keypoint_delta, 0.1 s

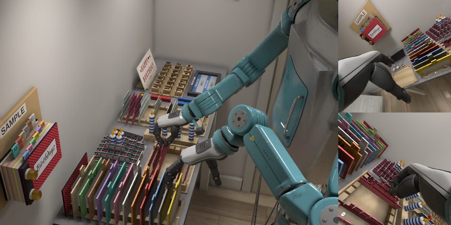R 13 908 1119, -13 99 5, -96 -14 23, 0, tips 15 40 124, 23 53 125, 6 53 125. L 87 749 777, 0 100 0, 100 0 0, 96, tips 15 12 123, 21 -106 124, 4 -106 125. Base. Camera 1016, 2 57 82, 100 -3 0

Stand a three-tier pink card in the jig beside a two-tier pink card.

R500503497503501499495499502t500507498i499496499m499497499
